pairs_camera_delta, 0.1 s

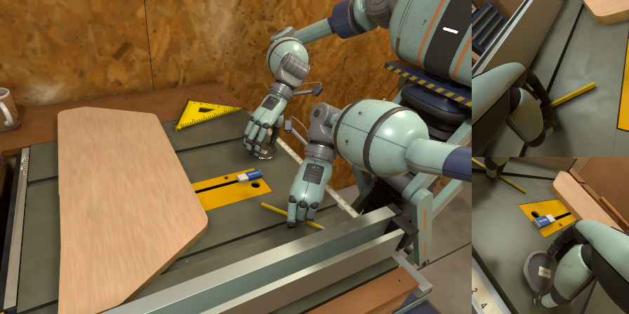R 77 -29 841, -11 83 55, -64 37 -68, 65, tips 15 6 124, 21 86 126, 4 87 126, -12 80 122. L 126 132 665, -6 81 59, 37 -53 76, 0, tips 18 -43 103, 19 -61 107, 6 -45 63, -10 -43 56. Camera 488, 6 -80 -59

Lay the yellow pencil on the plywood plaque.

R: position x=+0 y=-1 z=+0 rotation rx=+0.1 ry=+0.1 rz=-0.2 grip=-15 thumb thumb_x=+0 thumb_y=+21 thumb_z=-2 index index_x=+0 index_y=-11 index_z=+0 middle middle_x=+0 middle_y=-10 middle_z=-1 ring ring_x=+0 ring_y=+0 ring_z=+0 | L: position x=-7 y=-24 z=-12 rotation rx=-0.2 ry=+2.4 rz=+1.8 thumb thumb_x=+1 thumb_y=-6 thumb_z=-3 index index_x=+2 index_y=+12 index_z=-6 middle middle_x=+0 middle_y=+1 middle_z=+1 ring ring_x=+0 ring_y=+0 ring_z=+0
